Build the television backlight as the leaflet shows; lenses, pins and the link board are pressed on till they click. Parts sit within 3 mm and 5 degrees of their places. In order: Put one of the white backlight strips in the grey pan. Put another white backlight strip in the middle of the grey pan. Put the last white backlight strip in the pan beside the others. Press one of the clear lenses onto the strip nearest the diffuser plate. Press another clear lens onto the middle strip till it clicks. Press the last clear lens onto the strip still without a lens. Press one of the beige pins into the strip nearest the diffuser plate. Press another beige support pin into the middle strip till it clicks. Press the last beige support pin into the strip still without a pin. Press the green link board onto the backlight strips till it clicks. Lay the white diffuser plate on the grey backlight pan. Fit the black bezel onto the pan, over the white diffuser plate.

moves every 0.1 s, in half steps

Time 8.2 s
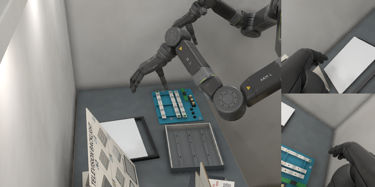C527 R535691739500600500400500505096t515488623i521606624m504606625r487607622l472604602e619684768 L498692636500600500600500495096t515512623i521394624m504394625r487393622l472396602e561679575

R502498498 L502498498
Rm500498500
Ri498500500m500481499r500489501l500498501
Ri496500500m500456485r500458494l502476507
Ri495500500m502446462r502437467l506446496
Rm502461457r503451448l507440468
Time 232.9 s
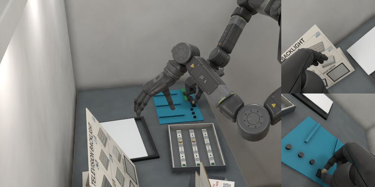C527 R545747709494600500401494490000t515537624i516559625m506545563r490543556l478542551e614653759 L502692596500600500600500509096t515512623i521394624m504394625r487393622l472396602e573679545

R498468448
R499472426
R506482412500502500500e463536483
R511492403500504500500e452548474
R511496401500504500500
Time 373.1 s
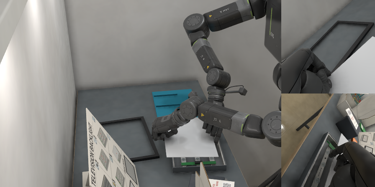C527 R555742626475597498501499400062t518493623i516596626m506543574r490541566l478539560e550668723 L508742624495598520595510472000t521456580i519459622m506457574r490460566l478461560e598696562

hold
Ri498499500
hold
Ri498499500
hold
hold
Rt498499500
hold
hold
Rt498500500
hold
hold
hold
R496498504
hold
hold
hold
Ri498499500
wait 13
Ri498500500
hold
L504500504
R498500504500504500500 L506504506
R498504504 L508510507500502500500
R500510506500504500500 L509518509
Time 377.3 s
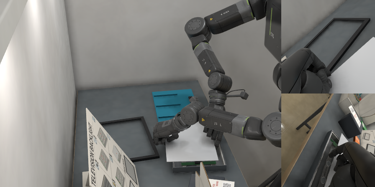C527 R556747626475597499499499400063t518493623i515597625m506543574r490541566l478539560e552672723 L509748626496598520595510470000t521456580i519459622m506457574r490460566l478461560e599698564

R496510504 L504518502
R496508504500502500500i498500500 L506514502
R496506504i498499500 L506512502
R496504504 L506508502
Ri498498500 L504506502
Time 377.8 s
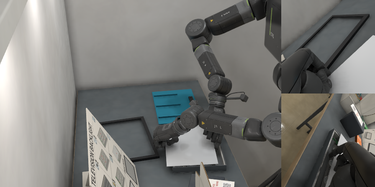C527 R556750626476597499499499400063t518493623i515597626m506543574r490541566l478539560e552674723 L509752626496598520595510470000t521456580i519459622m506457574r490460566l478461560e599699565

hold
Ri498498501
hold
Ri498497501
Ri498497500
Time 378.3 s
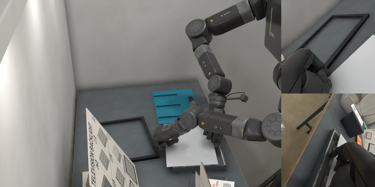C527 R556750626476597499499499400063t518492623i515597626m506543574r490541566l478539560e552674723 L509752626496598520595510470000t521456580i519459621m506457574r490460566l478461560e599699565

Ri498498500
Ri498500499
Ri498501499
R495498508i498502499 L506500504
hold
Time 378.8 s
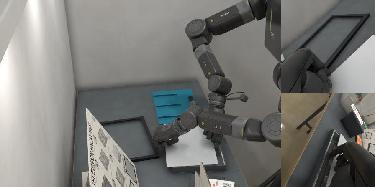C527 R556750627476597499499499400063t518492623i515598625m506543574r490541566l478539560e552674723 L509752626496598520595510470000t521456580i519459621m506457574r490460566l478461560e599699566

R496500500 L506500498
R498500496i498499500 L504500494
R500498500 L504500498
R506496506 L498500502
R512496507i498498500 L488498503i501506497
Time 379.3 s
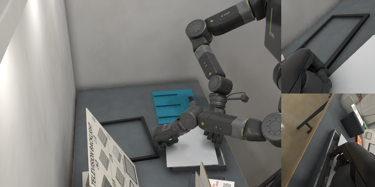C527 R557750627475597499499499400063t517492623i514598625m506543574r490541566l478539560e553674723 L509752626496598520595510470000t521456580i519461620m506457574r490460566l478461560e599699565

R514494505i499498501 L484492503
R512486503t499496500 L488478501
R508478501i501504499 L498472502i498494503
R504472500t499496500i501508498 L506476500i498491505
R502468502i501508498e490476499 L512488501i498490505
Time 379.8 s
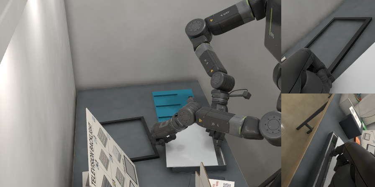C527 R559746627475597499498499400071t515487623i514603625m506543574r490541566l478539560e552674723 L507748626496598520595510470000t521456580i518456623m506457574r490460566l478461560e597698565

R500468502i501505499e490474499 L516494501
R502468502e490476499 L518496501
R502470502 L520498501
R502474502 L520496503
R502478500 L516494503i500498501
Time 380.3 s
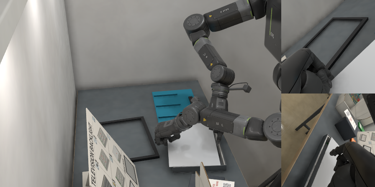C527 R559739627475597499498499400071t515487623i515604624m506543574r490541566l478539560e550669724 L511748626496598520595510470000t521456580i517453624m506457574r490460566l478461560e600699564

R502484502 L514494501
L514496501i500499500
L516496501
L516498503i500502499
L514494501
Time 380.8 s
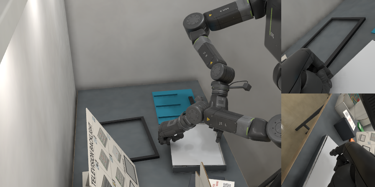C527 R558738627475597499498499400071t515487623i515604624m506543574r490541566l478539560e550667724 L514747626496598520595510470000t521456580i517450625m506457574r490460566l478461560e602699562

L510490503
L504480502
L500466502
L496460502i501504499e487482489
Li501504499
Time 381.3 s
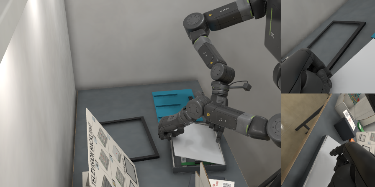C527 R559738627475597499498499400071t515487623i515604624m506543574r490541566l478539560e550667724 L514742626496598520595510470000t521456580i518453624m506457574r490460566l478461560e602697561

L498490502i500501500
Li499499500
hold
hold
Li500498501
Li500498501
